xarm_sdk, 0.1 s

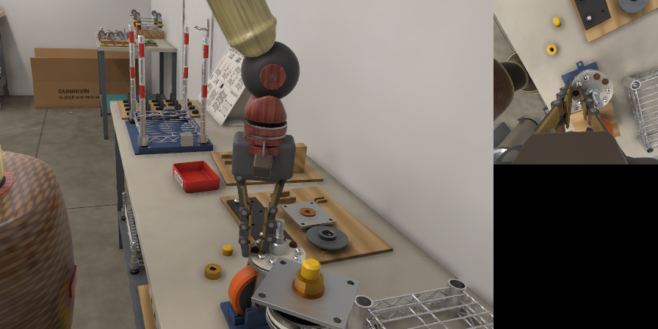R 502 -68 151, 0 0 -100, 98 -21 0, 17. Base. Camera 337 -684 542, 20 90 -38, 98 -19 7
arm.set_servo_cartesian([501.9, -68.4, 151.2, 179.7, 0.0, 77.9])
arm.set_gripper_position(111)
base.move(0.0, 0.0, 0.0)

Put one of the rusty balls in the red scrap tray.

arm.set_servo_cartesian([500.7, -69.3, 148.7, 180.1, 0.1, 77.8])
arm.set_gripper_position(60)
base.move(0.1, 0.0, 0.0)
